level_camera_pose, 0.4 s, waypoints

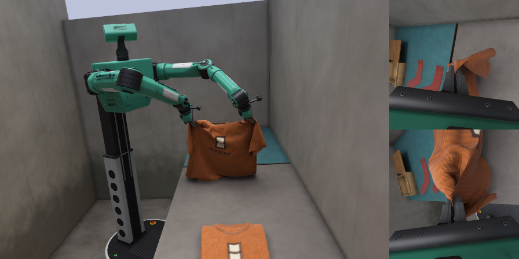R -38 440 1620, 32 79 52, -8 57 -82, 3. L 303 436 1593, 40 77 50, -7 57 -82, 3. Base. Camera 840, -2 28 96, 100 8 0
R491610655532579552492557418003 L576609648540577550493557418003 B500500500

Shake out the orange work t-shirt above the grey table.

R491610658532579552492557418000 L576609651540577550493557418000 B506486503
